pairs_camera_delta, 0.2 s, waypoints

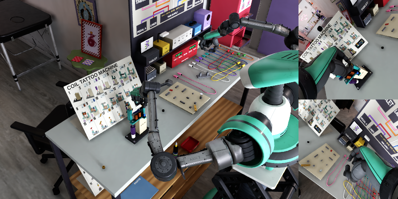R 319 -262 1470, 0 77 64, -86 -32 39, 5, tips 18 33 106, 18 62 108, 7 43 74, -10 40 66, -21 39 60. L -33 24 1314, -2 73 68, 47 61 -64, 1, tips 18 -36 124, 16 -58 125, 7 -45 63, -10 -43 56, -22 -41 51. Base. Camera 1950, 0 -76 -65

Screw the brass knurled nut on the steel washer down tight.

R: position x=+0 y=+0 z=+0 thumb thumb_x=+0 thumb_y=+0 thumb_z=+0 index index_x=+0 index_y=-1 index_z=+1 middle middle_x=+0 middle_y=+1 middle_z=-1 ring ring_x=+0 ring_y=+1 ring_z=-1 little little_x=+0 little_y=+0 little_z=-2 | L: position x=+0 y=-1 z=+0 rotation rx=+0.0 ry=+3.2 rz=+2.7 grip=-1 thumb thumb_x=-4 thumb_y=-26 thumb_z=-11 index index_x=+6 index_y=+28 index_z=-14 middle middle_x=+0 middle_y=+0 middle_z=+0 ring ring_x=+0 ring_y=+0 ring_z=+1 little little_x=+0 little_y=+0 little_z=+0 | base forward=+0 left=+0 turn_left=+0.0
